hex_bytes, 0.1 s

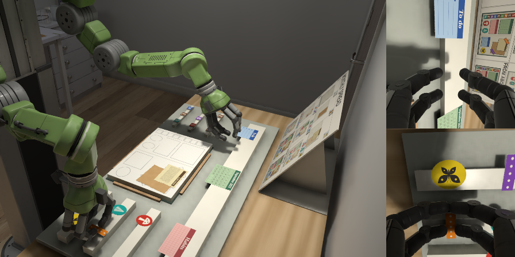R -208 614 524, 0 100 0, 43 0 90, 0, tips 19 -9 129, 18 6 128, -18 13 131, -18 -13 130. L 147 570 890, 52 82 -25, 74 -57 -35, 23, tips 19 20 147, 18 -19 147, -18 -19 147, -18 20 147. Base. Camera 657, 2 53 85, 100 -5 0

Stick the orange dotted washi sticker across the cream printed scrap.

7EB85C7BD8007FF848FFF800800800800800800800800800800800800800800800800800800D13800800800800800800800800800800800800800800800
